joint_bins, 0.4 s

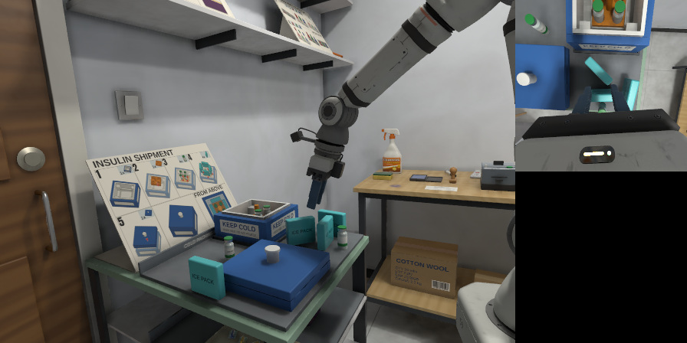R joints 24 2 124 8 38 157, 463 -162 123, 28 -3 -96, -12 -99 0, 36. Torso joints 401. Camera 331 578 333, 35 -92 -17, -94 -34 -7

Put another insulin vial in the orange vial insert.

135 111 159 128 120 120 84 128
